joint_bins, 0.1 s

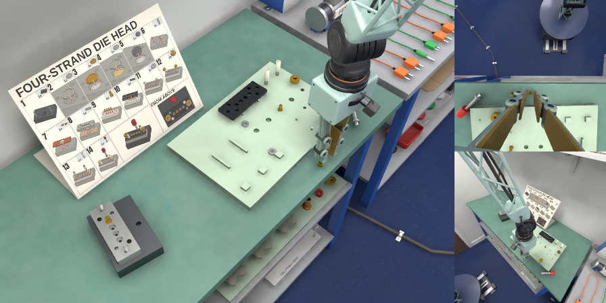R joints 29 42 115 1 23 -22, 640 -337 71, 0 0 -100, 13 99 1, 22. Torso joints 148. Camera 294 377 1041, 42 -44 -79, -72 -69 0

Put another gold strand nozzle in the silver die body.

128 128 128 128 128 128 31 128
